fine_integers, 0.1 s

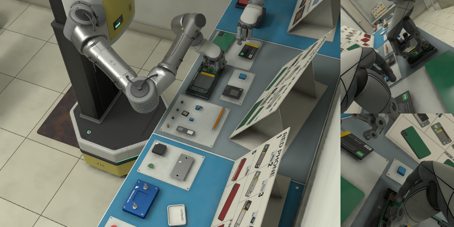R 574 -47 23, 2 5 -100, 100 -3 2, 3, tips 17 38 123, 18 67 127, 7 47 80, -11 44 71. L 642 97 62, 0 -21 -98, 0 98 -21, 28, tips 15 -20 122, 17 -82 124, 7 -47 81, -11 -43 72. Camera 1024 -1226 1292, -31 55 -78, 91 42 -7
57415,-4723,2295,-22385,-21666,-807,337,1749,3767,12281,1774,6716,12676,712,4731,7997,-1101,4358,7142,64208,9674,6197,-45,31214,-3307,2817,1467,-1986,12188,1664,-8180,12360,708,-4666,8056,-1051,-4337,7169

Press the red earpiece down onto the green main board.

57367,-5036,2209,-22390,-21666,-750,285,1721,3747,12276,1770,6586,12536,704,4731,8007,-1099,4358,7080,64213,9753,6215,-49,31210,-3296,2806,1522,-1969,12195,1658,-8196,12364,709,-4668,8067,-1053,-4347,7130
